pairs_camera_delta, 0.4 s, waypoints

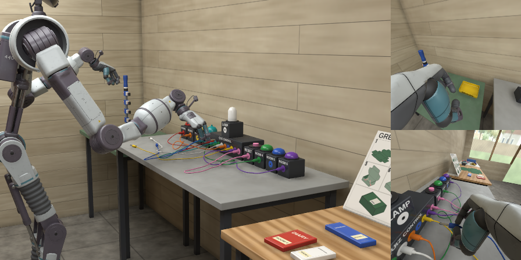R 49 55 2369, 37 88 28, 38 13 -92, 0, tips 25 44 133, 27 72 135, 9 56 79. L -489 -275 3012, 44 90 -2, -38 16 -91, 10, tips 24 -37 133, 26 -80 135, 9 -54 93. Base. Camera 553, -1 -98 -17

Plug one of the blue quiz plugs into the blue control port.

R: position x=+50 y=+40 z=+39 rotation rx=-0.8 ry=+2.3 rz=+0.6 thumb thumb_x=+1 thumb_y=+8 thumb_z=-4 index index_x=+1 index_y=-7 index_z=-3 middle middle_x=+0 middle_y=+0 middle_z=+0 | L: position x=+0 y=+0 z=-1 rotation rx=-0.1 ry=+0.0 rz=+0.0 grip=-1 thumb thumb_x=+0 thumb_y=+1 thumb_z=+0 index index_x=+0 index_y=-1 index_z=+0 middle middle_x=-1 middle_y=-1 middle_z=+0 | base forward=+0 left=+0 turn_left=+0.0
